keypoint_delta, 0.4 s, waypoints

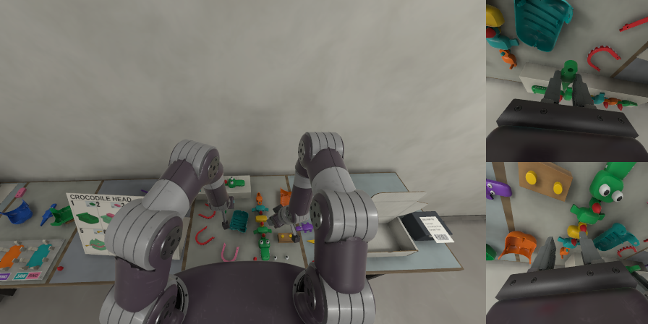R 141 809 360, -20 93 31, -84 0 -54, 47. L -86 785 419, -1 91 42, -100 1 -4, 25. Base. Head -2 49. Camera 896, 0 76 65, 100 0 0

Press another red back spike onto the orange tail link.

R499500451465500497494500465 L538503516525499501475499499 B500500500
